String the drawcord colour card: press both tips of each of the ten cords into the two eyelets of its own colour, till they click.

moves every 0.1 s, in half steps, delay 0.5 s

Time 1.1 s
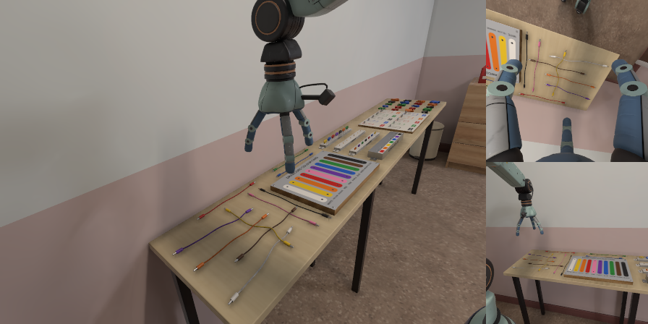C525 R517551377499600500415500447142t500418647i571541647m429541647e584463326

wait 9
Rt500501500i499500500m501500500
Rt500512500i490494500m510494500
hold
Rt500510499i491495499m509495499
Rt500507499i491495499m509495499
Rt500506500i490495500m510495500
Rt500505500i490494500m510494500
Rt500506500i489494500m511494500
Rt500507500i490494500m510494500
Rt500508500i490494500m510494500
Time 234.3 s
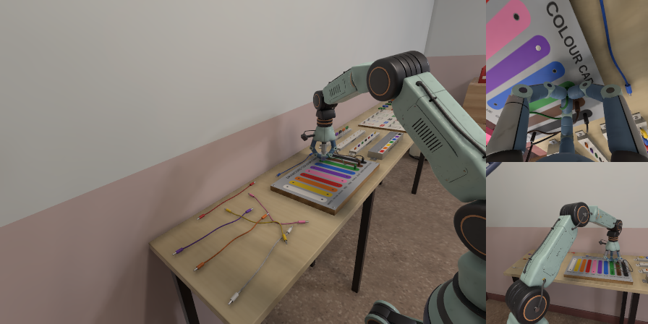C525 R576614490500600500526500597004t500491632i509505632m491505632e592524409

R484456495t500501500
R467448488
R437460480
R412478470
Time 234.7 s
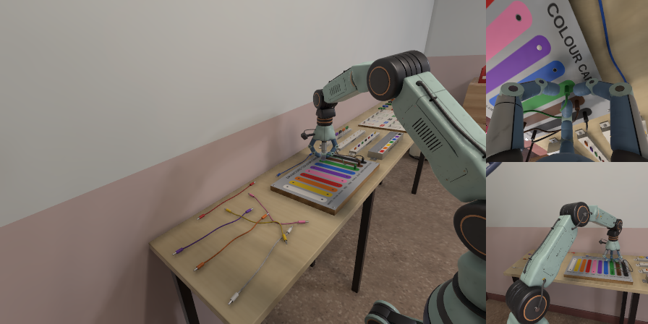C525 R576612490500600500526500597027t500478633i519511633m482511633e592523408

R398492466
R393496465
R393500465
R399502467
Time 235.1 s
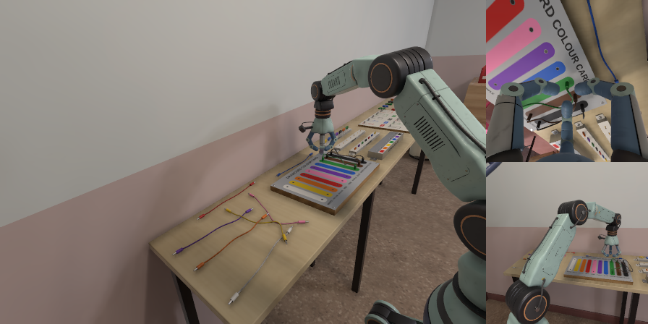C525 R571602488500600500526500597026t500479633i519511633m482511633e590521405

R412510470
R426520475
R447534482
R471542490
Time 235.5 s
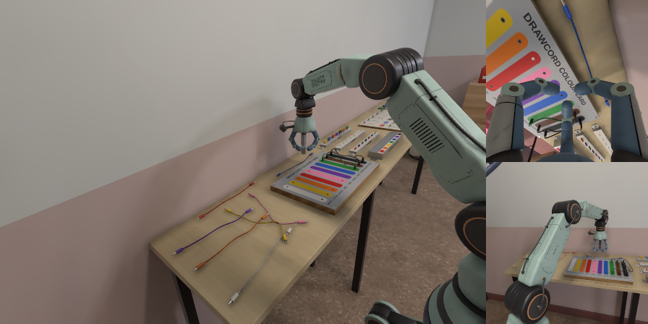C525 R551600482500600500526500597026t500479633i519511633m482511633e583522403

R486536496
R495526497
R500514500
hold
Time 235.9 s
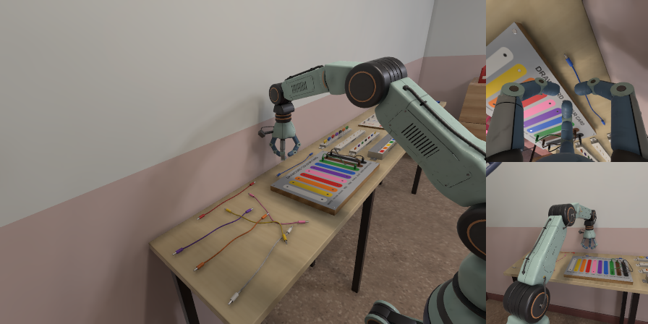C525 R531602475500600500526500597026t500479633i519511633m482511633e575526402

hold
R500500500
R500502500i499499499m501499499
R499516502500498500500t500503498i495497497m505497497
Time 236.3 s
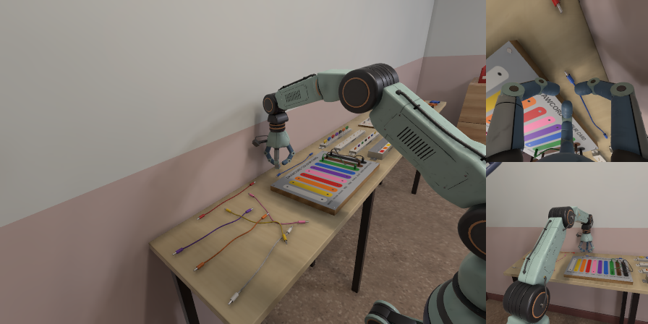C525 R527610474500600500526500597026t500479633i519511633m482511633e572528402

R499532504500496500500t500500499i499499500m501500500
R501544506500494500500t500504498i494497497m506497497
R502548504500494500500t500499501i501501501m499501501
R501538503t500503499i496498498m504497498
R499526502t500499502i502501502m497501502
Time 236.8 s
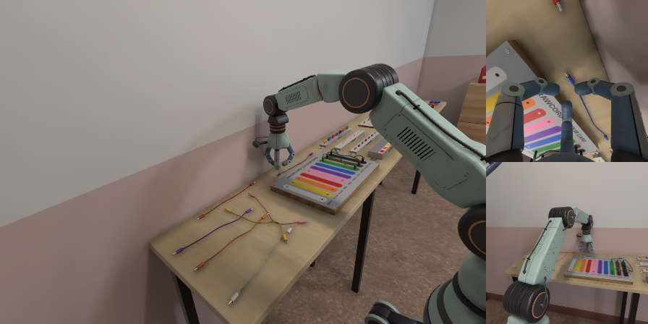C525 R527611474500600500526500597026t500479633i518511633m482511633e572528402

R500512500t500499501
Rm497502502
R500504500i503502501
hold
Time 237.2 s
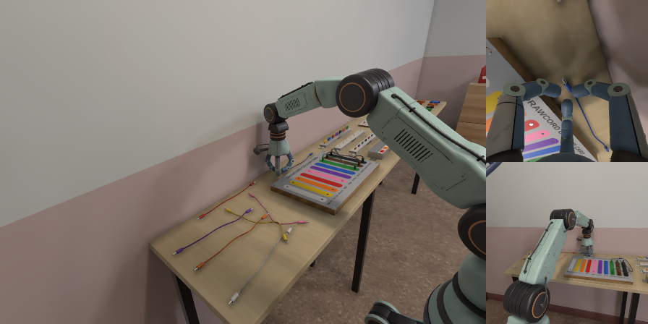C525 R527620475500600500522500598019t500482632i515509631m486509631e571532405

Rt500504501i498499501m503499501
Rm503498501
Rt500504501i497498501
R500504500t500504501i496498501m504498501
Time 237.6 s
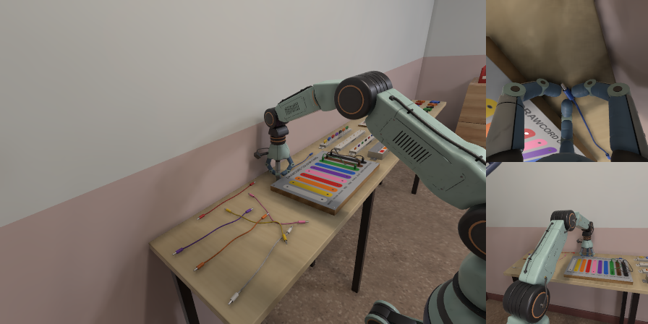C525 R527622475500600500522500598019t500482632i515509631m485509632e571533405

Rt500504501i496498501m504498501
Rt500499500i500499500m501500500
Rt500501498i497498497m502499497
Rt500503497i495497496m505497496
Rm505498497
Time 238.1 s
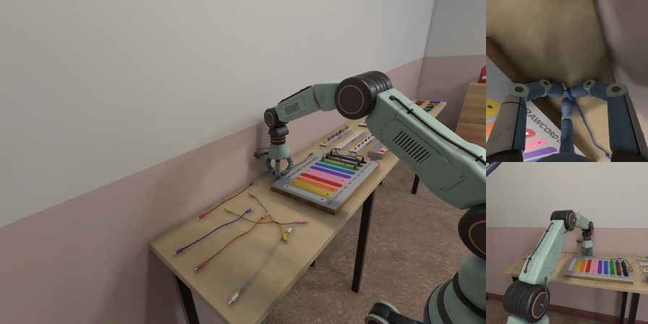C525 R527622475500600500522500598013t500486632i513508632m487507632e571533405

Rm504499498
hold
hold
hold
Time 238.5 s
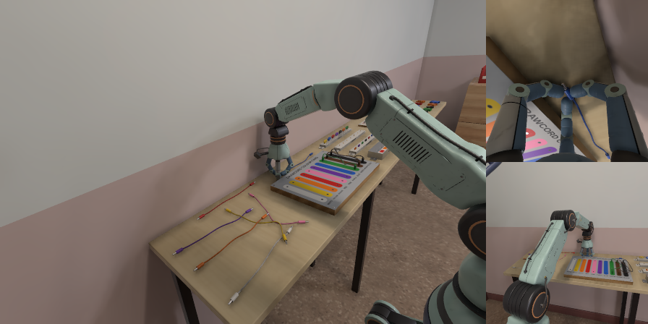C525 R527622475500600500522500598010t500487632i512507632m489506632e571532405

hold
R500488500t500504498i493495496m505500498
R501470498i493495495
R504448491t500504497i492494494m506499497
R509438475500498500500
R524454442500488500500t500504498i492494495
R535478411500478500500i492495495m506498496
